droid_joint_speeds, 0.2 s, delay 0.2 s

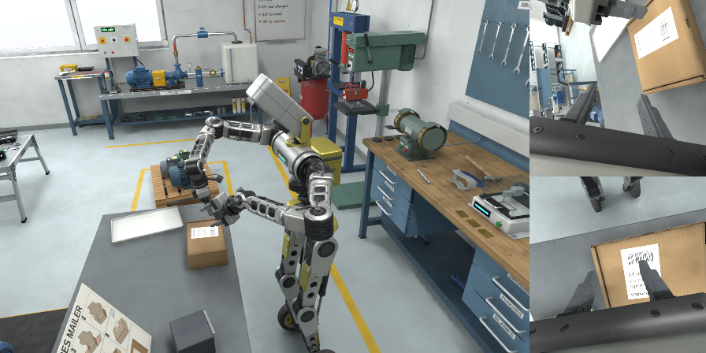R joints 102 22 -108 91 113 -80 68, 420 -65 163, -21 2 -98, 9 100 0, 60. L joints 94 68 -98 129 68 -33 115, 451 123 245, 55 -60 -57, -39 42 -82, 59. Torso joints 487. Base. Camera 588 1305 1007, -26 -85 -46, -95 31 -3

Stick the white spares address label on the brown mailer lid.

[0.19, 0.53, 0.08, 0.20, 0.05, -0.32, -0.35, 0.45, 0.00, 0.00, 0.00, 0.01, 0.00, 0.00, 0.00, 0.46, 0.000, 0.000, 0.000, 0.00]
